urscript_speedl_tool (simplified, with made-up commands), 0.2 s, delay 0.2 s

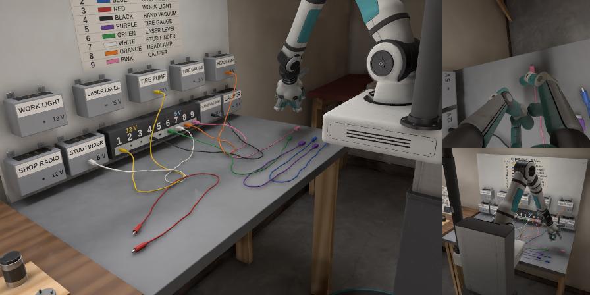R 261 409 1504, 11 82 56, -23 56 -79, 39, tips 0 28 99, 21 -7 146, 16 22 109, -16 22 108, -21 -7 147. Base. Camera 526, -2 36 93, 100 5 0

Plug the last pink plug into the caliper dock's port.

speedl(in_tool([0.025, 0.004, 0.016, -0.06, 0.42, 0.52]), a=5)
rq_move(192)
set_thumb([0.000, 0.000, 0.000])
set_index([0.000, 0.000, 0.000])
set_middle([0.000, 0.000, 0.000])
set_ring([0.000, 0.000, 0.000])
set_little([0.000, 0.000, 0.000])
set_base([0.000, 0.000, 0.00])
